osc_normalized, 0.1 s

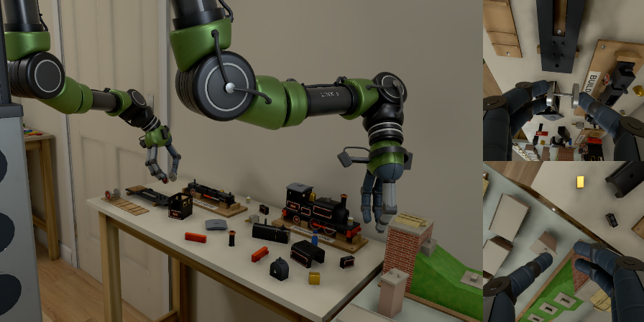R 427 -442 168, 0 0 -100, 77 64 0, 25, tips 0 -22 145, 12 20 147, -12 20 147. L 477 238 101, -2 -40 -91, 100 -1 -2, 31, tips 0 24 145, 12 -25 146, -12 -25 146. Base. Camera -269 -682 452, 74 62 -25, 65 -76 4

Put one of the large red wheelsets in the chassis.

[0.000, 0.000, 0.000, 0.000, 0.000, 0.000, 0.60, 0.000, 0.000, 0.000, 0.000, 0.000, 0.000, 0.000, 0.000, 0.000, 0.117, -0.095, -0.012, 0.000, 0.000, 0.000, 0.74, 0.000, 0.000, 0.000, 0.000, 0.000, 0.000, 0.000, 0.000, 0.000, 0.000, 0.000, 0.000]
